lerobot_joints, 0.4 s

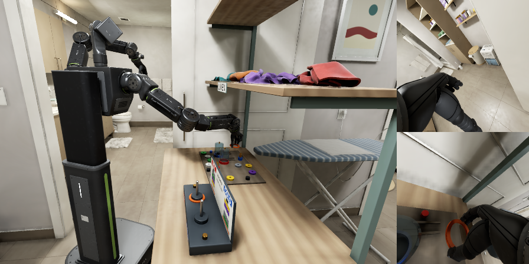R joints -3 55 23 61 67 -53 -27, 408 -672 84, 0 -1 -100, 97 -25 0, 57, tips 14 5 104, 21 74 105, 5 75 105, -8 36 47, -18 35 43. L joints 146 23 -116 107 103 -68 77, 474 32 492, 0 0 -100, -100 0 0, 81, tips 13 10 103, 18 -89 104, 3 -90 105, -11 -90 102, -24 -88 86. Torso joints 802. Base. Camera -781 -802 493, 92 29 -27, 31 -95 2
{"right_j1.pos": -3.0, "right_j2.pos": 55.0, "right_j3.pos": 22.5, "right_j4.pos": 61.0, "right_j5.pos": 66.5, "right_j6.pos": -53.3, "right_j7.pos": -27.2, "right_grip.pos": 70, "right_thumb_x.pos": 13.9, "right_thumb_y.pos": 5.3, "right_thumb_z.pos": 104.5, "right_index_x.pos": 20.6, "right_index_y.pos": 73.9, "right_index_z.pos": 105.4, "right_middle_x.pos": 5.3, "right_middle_y.pos": 74.9, "right_middle_z.pos": 105.3, "right_ring_x.pos": -8.2, "right_ring_y.pos": 35.9, "right_ring_z.pos": 47.4, "right_little_x.pos": -18.2, "right_little_y.pos": 35.0, "right_little_z.pos": 42.9, "left_j1.pos": 146.5, "left_j2.pos": 23.0, "left_j3.pos": -116.0, "left_j4.pos": 106.9, "left_j5.pos": 103.0, "left_j6.pos": -68.2, "left_j7.pos": 77.3, "left_grip.pos": 100, "left_thumb_x.pos": 12.7, "left_thumb_y.pos": 10.3, "left_thumb_z.pos": 103.3, "left_index_x.pos": 17.7, "left_index_y.pos": -89.0, "left_index_z.pos": 104.3, "left_middle_x.pos": 3.3, "left_middle_y.pos": -89.5, "left_middle_z.pos": 105.2, "left_ring_x.pos": -10.5, "left_ring_y.pos": -90.1, "left_ring_z.pos": 102.1, "left_little_x.pos": -23.7, "left_little_y.pos": -87.9, "left_little_z.pos": 85.7, "t1.pos": 801.9, "forward.pos": 0.0, "left.pos": 0.0, "turn_left.pos": 0.0}

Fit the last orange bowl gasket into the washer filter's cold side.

{"right_j1.pos": -33.2, "right_j2.pos": 45.5, "right_j3.pos": 50.4, "right_j4.pos": 93.7, "right_j5.pos": 59.1, "right_j6.pos": -61.5, "right_j7.pos": -8.2, "right_grip.pos": 52, "right_thumb_x.pos": 13.9, "right_thumb_y.pos": 22.3, "right_thumb_z.pos": 103.5, "right_index_x.pos": 19.3, "right_index_y.pos": 61.4, "right_index_z.pos": 105.0, "right_middle_x.pos": 5.3, "right_middle_y.pos": 70.3, "right_middle_z.pos": 105.1, "right_ring_x.pos": -8.2, "right_ring_y.pos": 35.6, "right_ring_z.pos": 47.6, "right_little_x.pos": -18.0, "right_little_y.pos": 35.0, "right_little_z.pos": 42.8, "left_j1.pos": 146.4, "left_j2.pos": 23.0, "left_j3.pos": -116.0, "left_j4.pos": 106.9, "left_j5.pos": 102.9, "left_j6.pos": -68.2, "left_j7.pos": 77.3, "left_grip.pos": 100, "left_thumb_x.pos": 12.7, "left_thumb_y.pos": 10.3, "left_thumb_z.pos": 103.3, "left_index_x.pos": 17.7, "left_index_y.pos": -89.0, "left_index_z.pos": 104.3, "left_middle_x.pos": 3.3, "left_middle_y.pos": -89.5, "left_middle_z.pos": 105.2, "left_ring_x.pos": -10.5, "left_ring_y.pos": -90.1, "left_ring_z.pos": 102.1, "left_little_x.pos": -23.7, "left_little_y.pos": -87.9, "left_little_z.pos": 85.7, "t1.pos": 802.2, "forward.pos": -0.2, "left.pos": 0.0, "turn_left.pos": 0.0}
